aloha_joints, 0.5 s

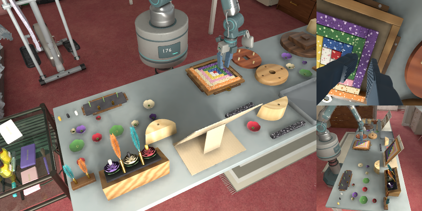R joints -30 38 116 -3 25 23, 452 219 42, 2 1 -100, -16 99 0, 24. Torso joints 161. Base. Camera 1384 -395 860, -67 15 -73, 27 96 -5
[-0.519, 0.656, 2.033, -0.047, 0.444, 0.398, 0.27, 0.161, 0.000, 0.000, 0.000]

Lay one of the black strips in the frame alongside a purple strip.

[-0.390, 0.709, 1.789, -0.034, 0.641, -0.263, 0.30, 0.161, 0.000, 0.000, 0.000]
